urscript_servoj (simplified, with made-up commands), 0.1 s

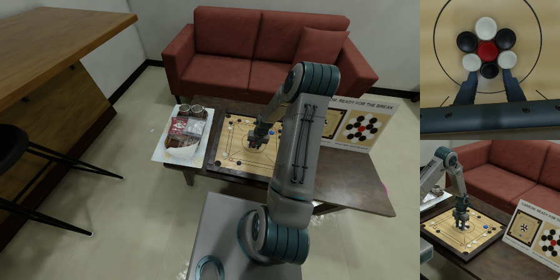R joints 0 47 3 111 -6 22 7, 530 17 511, -1 0 -100, 1 -100 0, 38. Torso joints 265. Base. Camera -6 167 1266, 56 13 -82, 23 -97 0
servoj([0.0028, 0.8267, 0.0498, 1.9317, -0.1030, 0.3909, 0.1201])
rq_move(167)
set_torso([0.265])
set_base([0.000, 0.000, 0.0000])

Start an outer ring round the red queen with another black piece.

servoj([-0.0205, 0.7679, 0.0481, 1.9986, -0.0971, 0.3820, 0.1393])
set_base([0.000, 0.000, -0.0002])
